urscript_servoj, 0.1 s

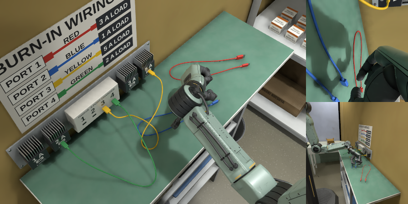R joints 65 3 99 -50 -74 -3, 115 -509 39, -76 -12 -64, 20 -98 -5, 7, tips 22 38 129, 24 76 130, 8 53 90, -13 49 79. Torso joints 710. Base. Camera 443 101 928, -12 -55 -82, -98 21 0
servoj([1.1265, 0.0593, 1.7294, -0.8722, -1.2851, -0.0535])
rq_move(238)
set_thumb([0.022, 0.038, 0.129])
set_index([0.024, 0.076, 0.130])
set_middle([0.008, 0.053, 0.090])
set_ring([-0.013, 0.049, 0.079])
set_torso([0.710])
set_base([0.000, 0.000, 0.0000])

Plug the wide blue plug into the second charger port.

servoj([1.1264, 0.0514, 1.6916, -0.8854, -1.2515, -0.0189])
rq_move(239)
set_index([0.023, 0.075, 0.130])
set_base([0.000, 0.000, 0.0001])
